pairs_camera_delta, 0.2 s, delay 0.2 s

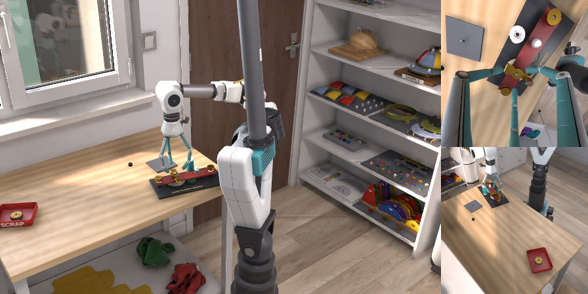R -182 75 1894, 0 88 47, 40 44 -81, 61, tips 0 -37 199, 31 18 199, -32 18 200. Base. Camera 1854, 1 -87 -49

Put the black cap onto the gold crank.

position x=-43 y=-20 z=+24 grip=-23 thumb thumb_x=+0 thumb_y=+13 thumb_z=-1 index index_x=-14 index_y=-8 index_z=-2 middle middle_x=+14 middle_y=-8 middle_z=-2 | base forward=+0 left=+0 turn_left=+0.0
